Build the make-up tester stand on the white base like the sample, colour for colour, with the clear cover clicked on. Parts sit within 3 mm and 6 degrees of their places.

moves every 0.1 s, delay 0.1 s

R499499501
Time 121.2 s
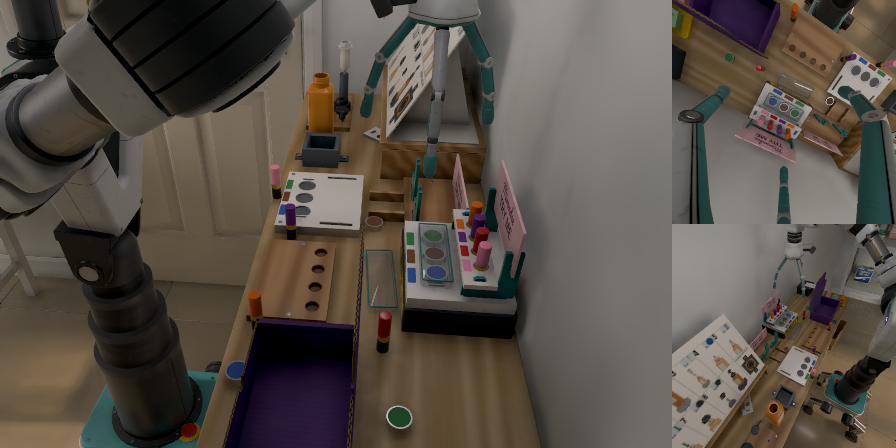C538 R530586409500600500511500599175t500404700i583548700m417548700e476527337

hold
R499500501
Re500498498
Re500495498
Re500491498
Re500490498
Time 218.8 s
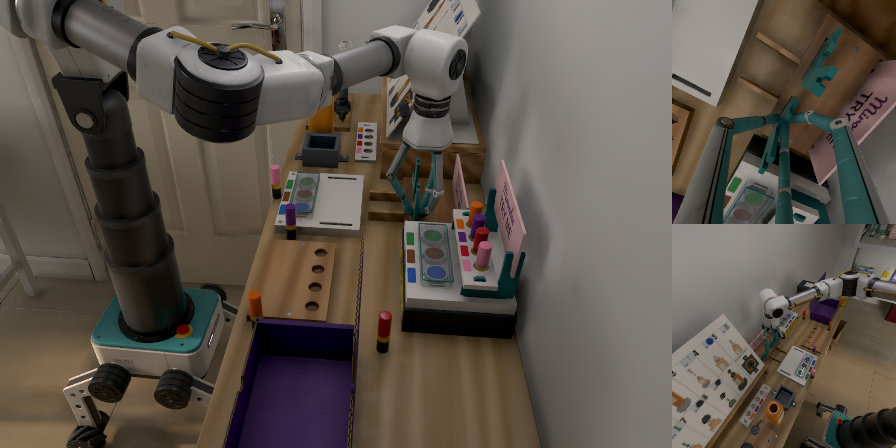C538 R540651455500600500600500491006t500488700i509506699m496504700e463570405

R483476500500479500500t500527488i470482483m529480482
R480483500500477500500e492490484
R479490500500476500500e491493484
R479494500500476500500m530480482e491494485
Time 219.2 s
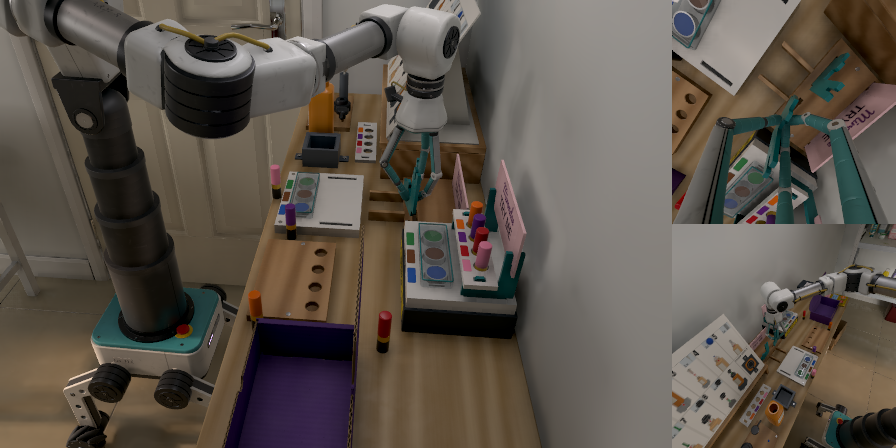C538 R535643455500600500599500511000t500491698i505504697m498504698e461566400

R479497500500476500500
R479498500500476501500
R479498500500476501500
R478499500500476501500i471483484
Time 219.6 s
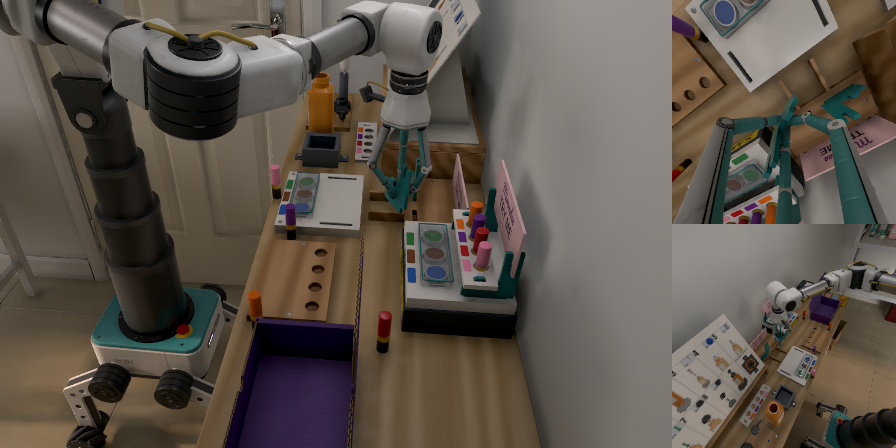C538 R529641455500600500592500538000t500491698i505504697m498504698e458564395

R478499499500476500500
R478499499500476500500
R479499499500476500500
R479499500500476500500
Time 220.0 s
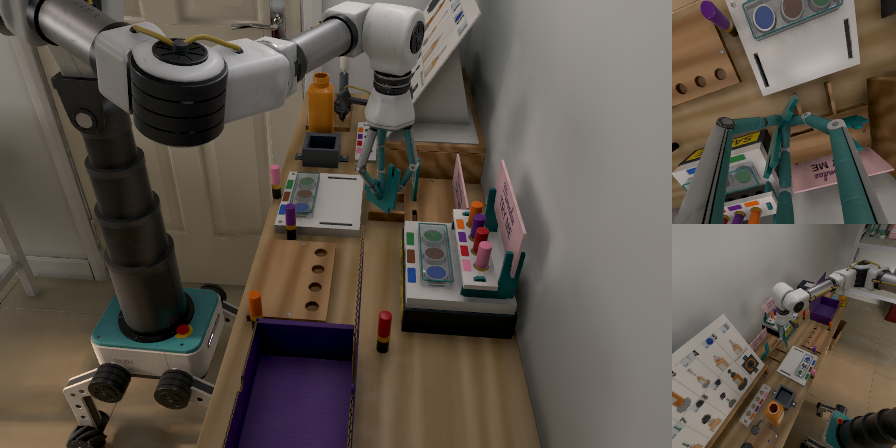C538 R522641454500600500578500562000t500491698i505504697m498504698e455564391

R479499500500476500500
R478499500500476500500
R478499500500476500500
R478500499500476500500e490495488
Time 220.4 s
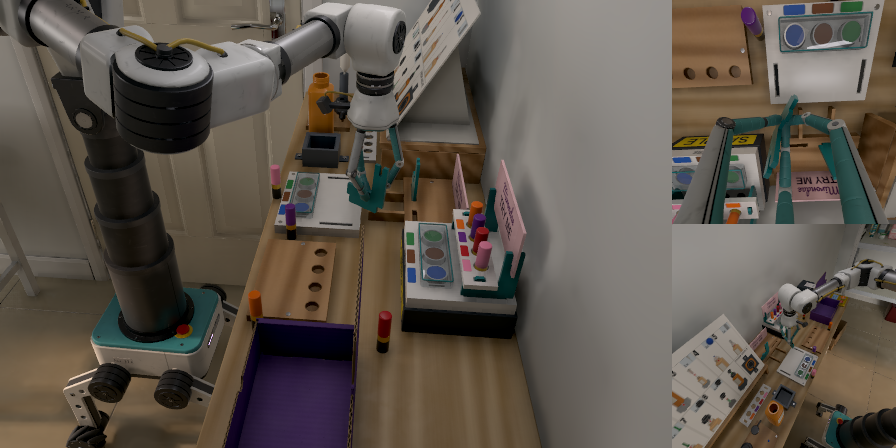C538 R515641454500600500559500581000t500491698i505504697m498504698e452564387

R479501500500476501500
R479502499500477501500
R479505500500477500500
R480508500500478500500
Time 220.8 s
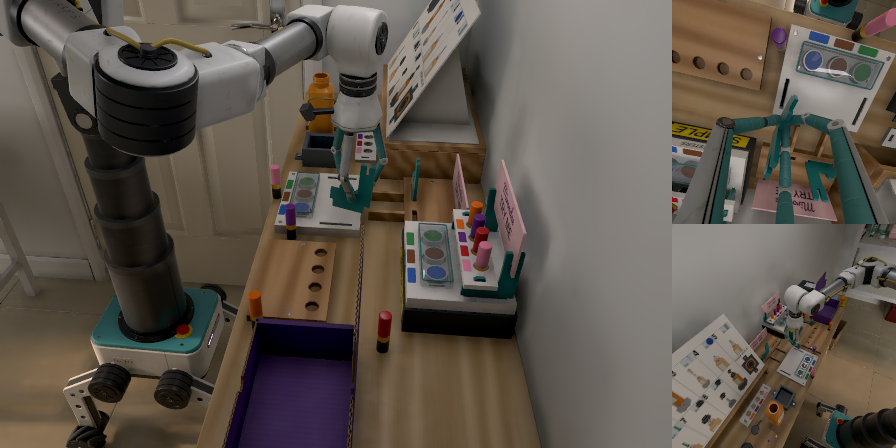C538 R508642453500600500534500594000t500491698i505504697m498504698e449563384

R484511500500481500500
R489513501500486500500
R494510501500492500500
hold
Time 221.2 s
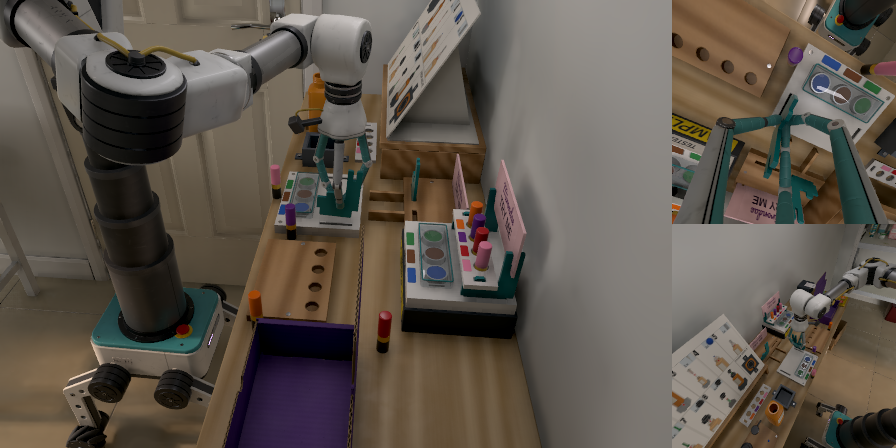C538 R503646453500600500513500599000t500491698i505504697m498504698e446564382

hold
R499499501
hold
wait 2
R499500501499501497500
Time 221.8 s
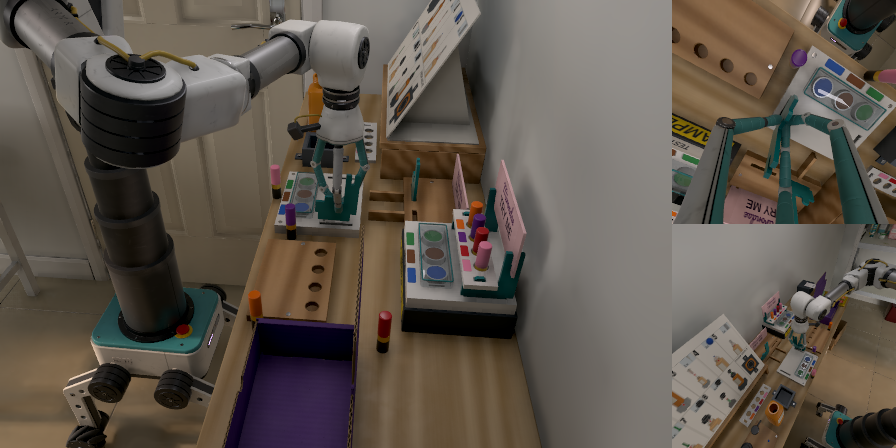C538 R502647453500600500510500600000t500491698i505504697m498504698e446565381

R499501501499503495500
R499502501500503494500
R500503501500503495500
R500506501500502496500
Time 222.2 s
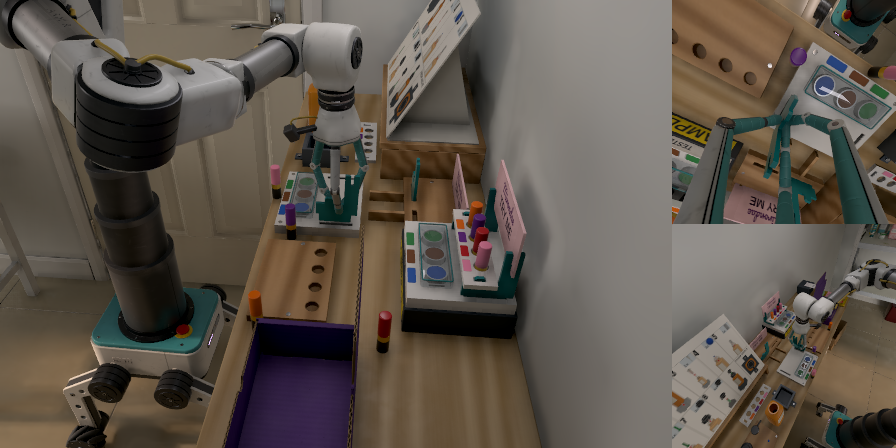C538 R503648453504600500512500599000t500491698i505504697m498504698e445565381

R500509501
R499511501
R499512501
R499510501m529480482
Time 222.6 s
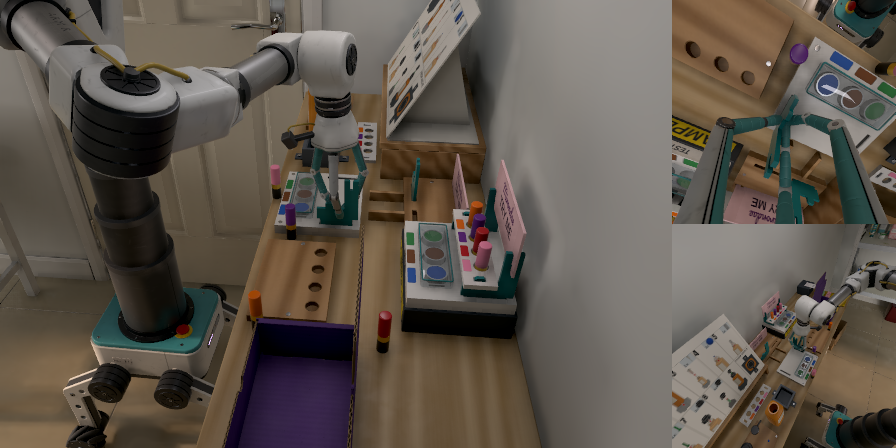C538 R503651453507600500514499599000t500491698i505504697m498504698e444567380

R501509501
R500505501t500524490
hold
hold
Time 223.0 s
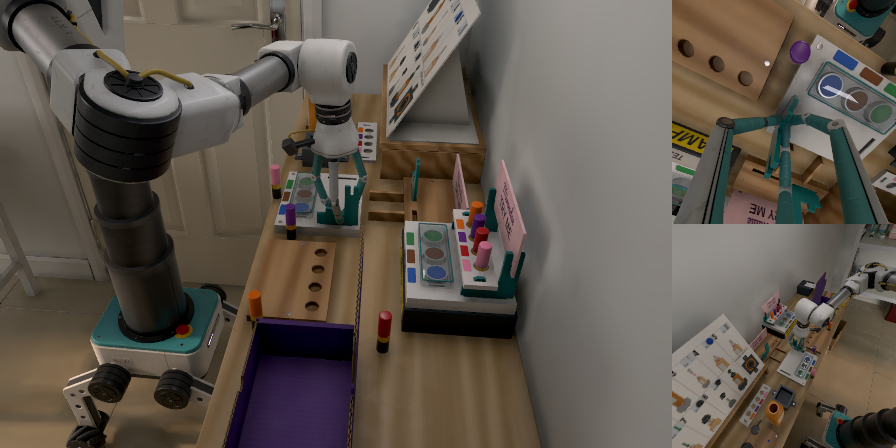C538 R503654453507600500514499599000t500491698i505504697m498504698e443569381

hold
R499499501t500519493i478487489m522485488
Rt500506498i492495497m508495497
Rt500499500i501500500m499500500
Rt500499500i501500500m499500500
R499499501t500499500i501500500m499500500
R499497501t500499500i501501500m498501500
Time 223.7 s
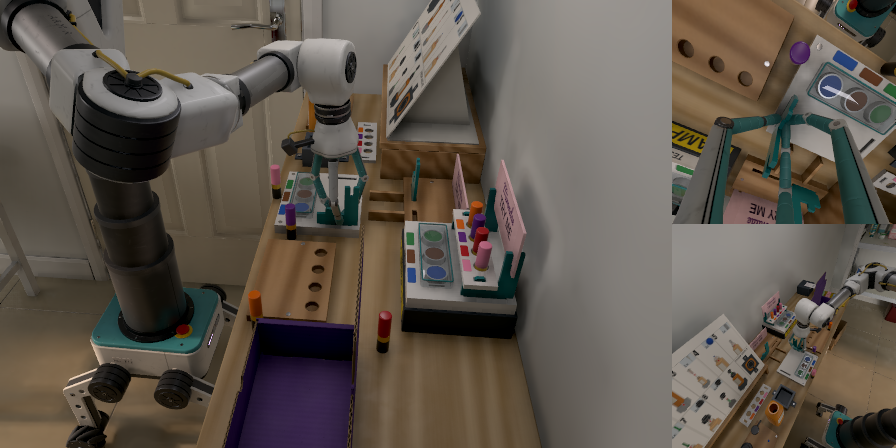C538 R503654453507600500513499599005t500489698i507505698m496505699e443569381

R499488501t500494500i505502500m493503500
R499476501t500490501i507503501m487505500
R500459501t500493501i507503501m490504500
R500447502500501500500t500499501e502473495
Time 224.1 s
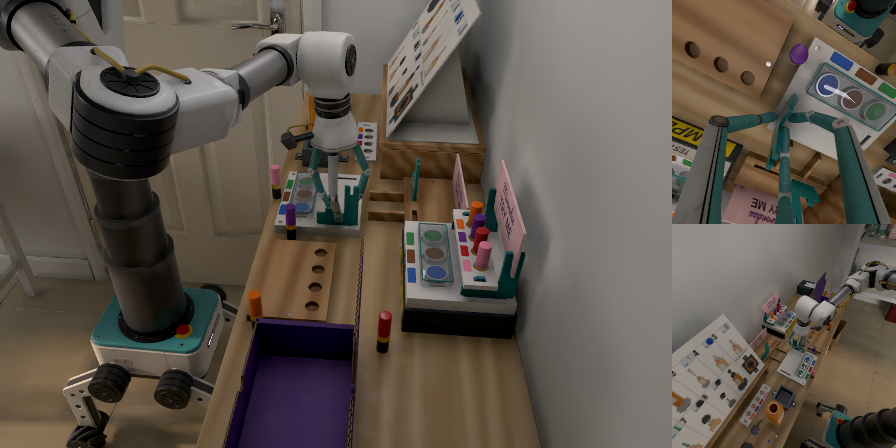C538 R503649453507600500513499599022t500480699i513508699m486509699e443567380

R503444504500505501500m499500500
R506449507501510501500t500501500i502501500m499500500
R512463511501516501500t500499500
R517475514501521501500
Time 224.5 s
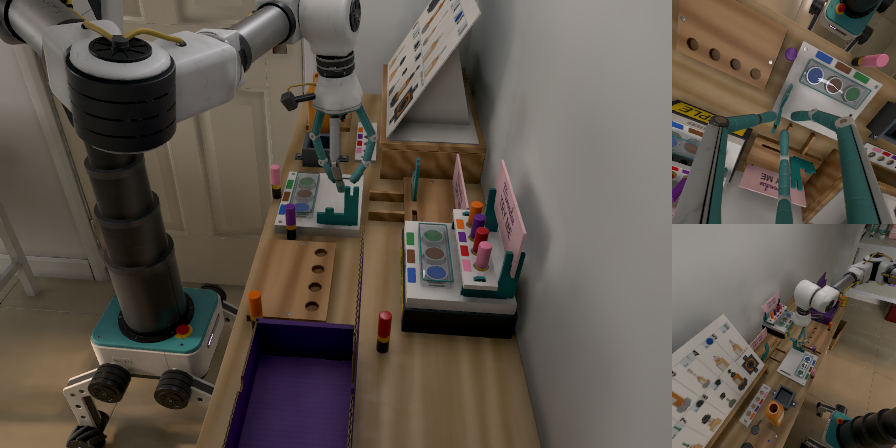C538 R504632454507600500520499598026t500481700i516510699m483510699e445559380

R520485516501523501500m499500500
R521492516501524501500
R521495516502524501500
R521496516501524501500
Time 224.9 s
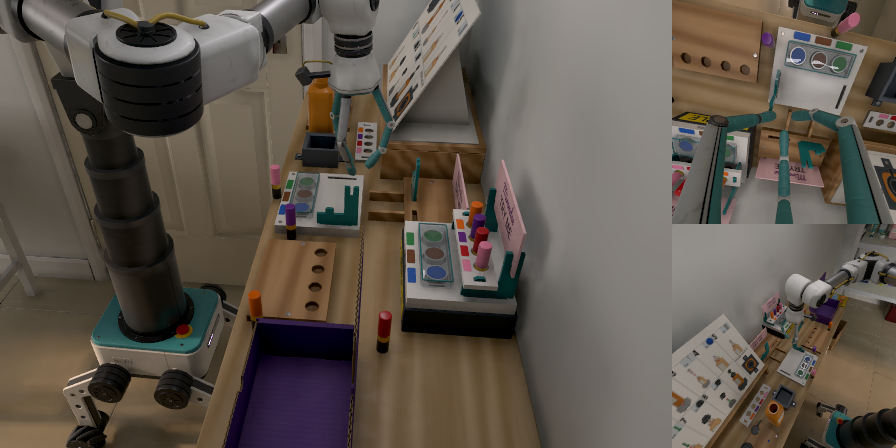C538 R511628458505600500544498590027t500480700i517510699m482510699e451557385

R521496516501524501500
R521497517501524501500
R521496517501524501500
R521496517501524500500e515499520
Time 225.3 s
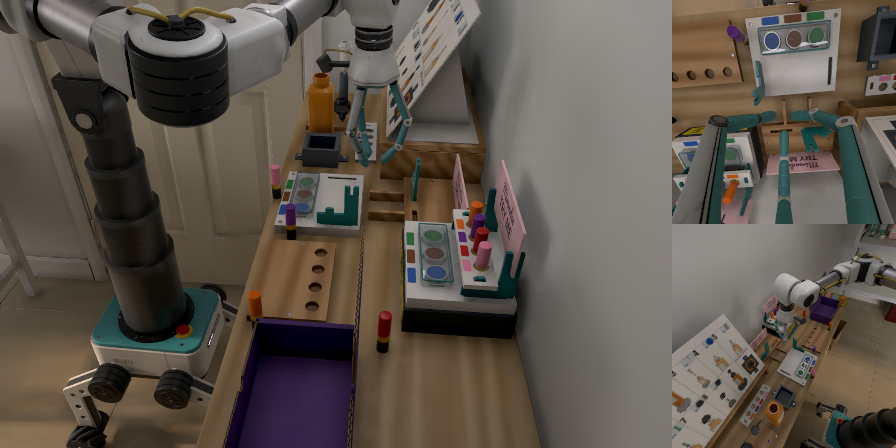C538 R518627463504600500567498574027t500480700i517510699m482510699e457558392

R521496516501524500500e514498519
R521496516501524500500e514498520
R521497516501524501500
R522497517501524501500
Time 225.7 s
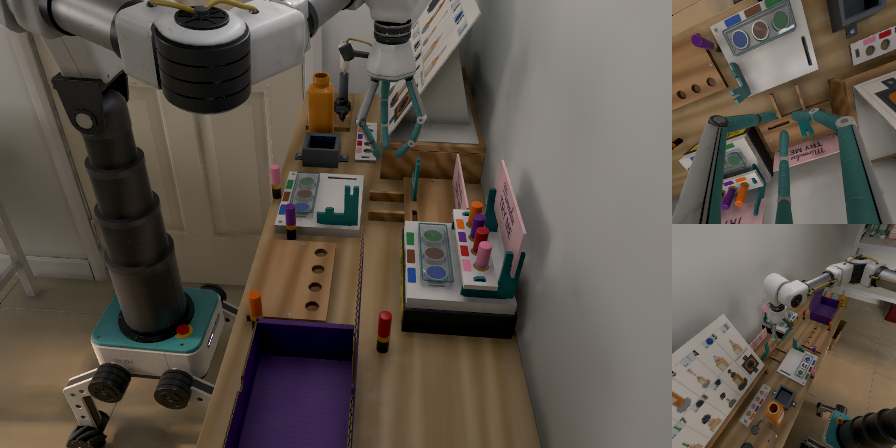C538 R525626468503600500585498553027t500480700i517510699m482510699e462558399

R522497516500524501500
R521497516500524500500
R521497516500524500500
R520499517500524500500
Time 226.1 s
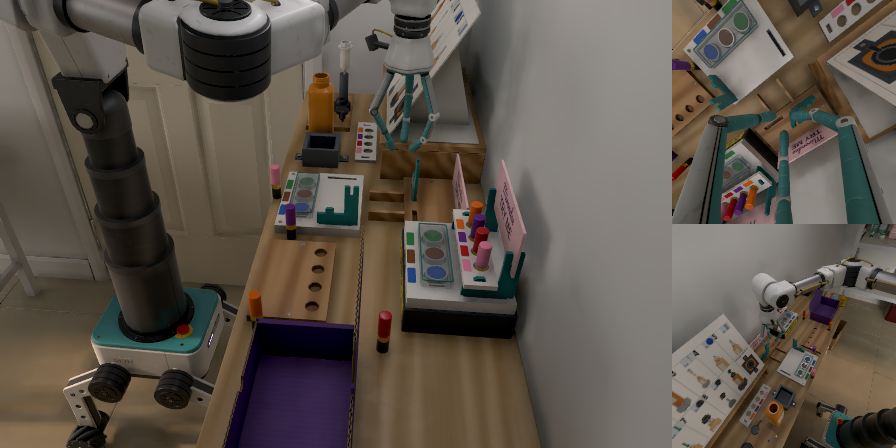C538 R533625473501600500596499528027t500480700i517510699m482510699e467558407

R520503516500523501500
R519508515500522501500
R515513512500518500500
R510516508500514500500
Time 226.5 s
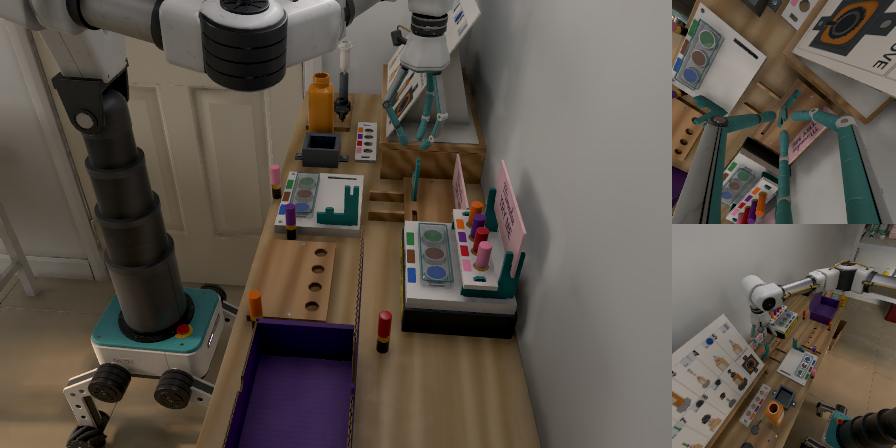C538 R539626478500600500600500504027t500480700i517510699m482510699e471558416

R505512505
R501507502500504499500
hold
hold
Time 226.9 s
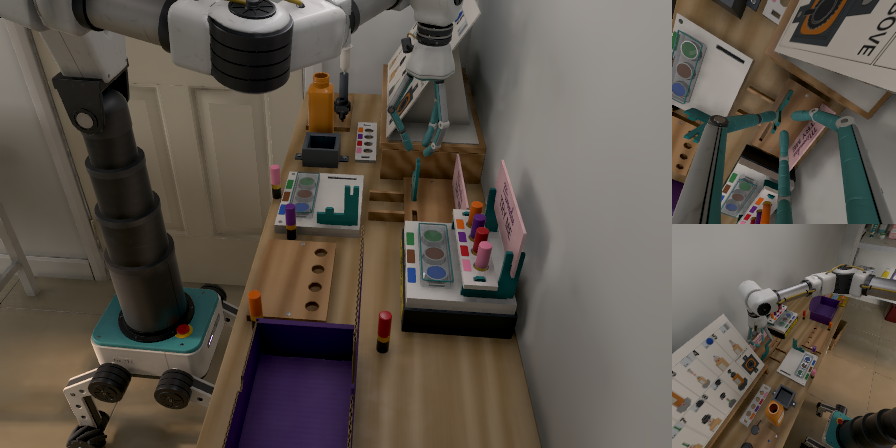C538 R542631480500600500600500492027t500480700i517510699m482510699e472561419

R499499501500500500500
hold
hold
hold
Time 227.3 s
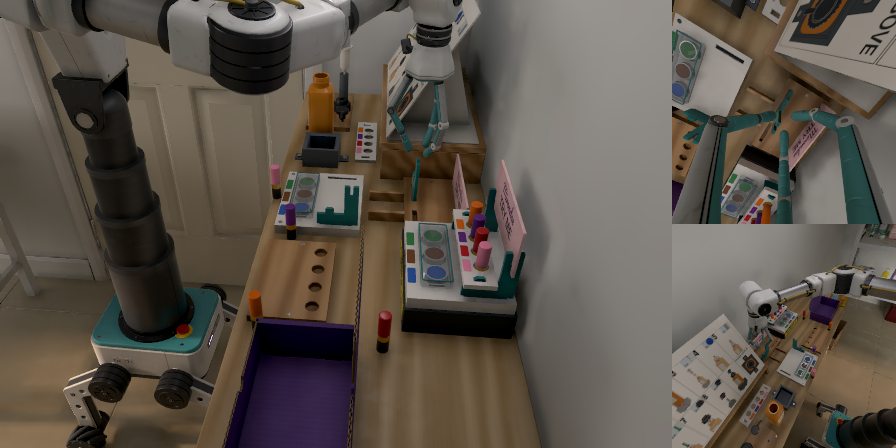C538 R542631480500600500600500492027t500480700i517510699m482510699e472561419

R499508501e500502501
R499519500500501500500e499507501
R499533500e498514502
R499541500
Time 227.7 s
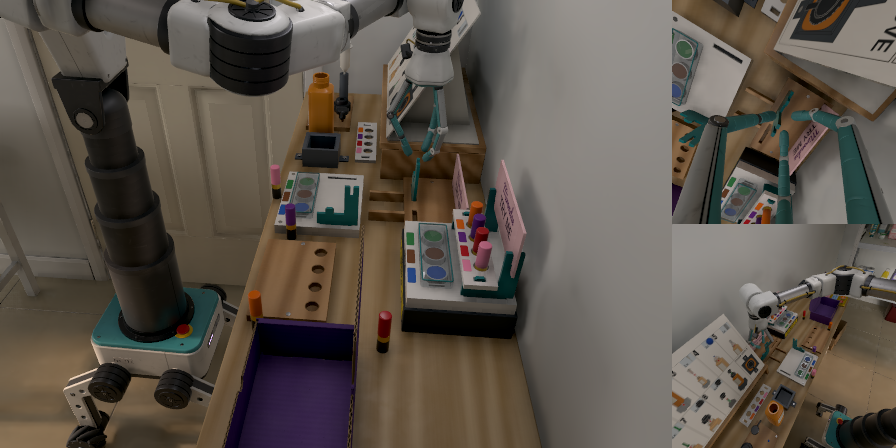C538 R542635479500600500600500491027t500480700i517510699m482510699e472561419

R499541501
R499537501
R499527502
R499521501t500503500i498499501m502499501
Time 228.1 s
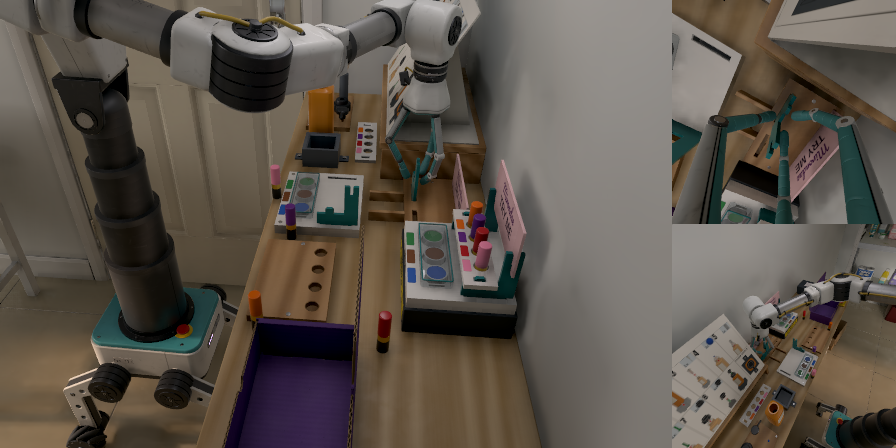C538 R542648479500600500600500491027t500480700i517510699m482510699e471568421

R499512501t500505500i497498501m504498501
R499507501t500505500i496498500m504497500
Rt500505500i495497500m505497500
Rt500505500i495497500m505497500
